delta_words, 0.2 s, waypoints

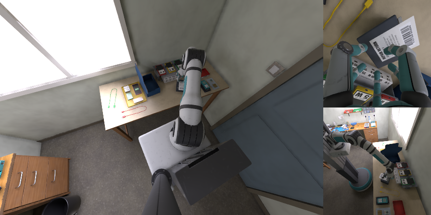R 212 865 789, 0 100 0, -100 0 0, 68, tips 0 -50 147, 37 -12 147, 22 31 147, -23 31 147, -38 -12 147. Base. Camera 1824, 0 89 46, 100 0 0

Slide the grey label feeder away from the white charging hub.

R away 5 ccw 1 close 20t500511500i489504500m493490500r507490500l511504500 B500500500
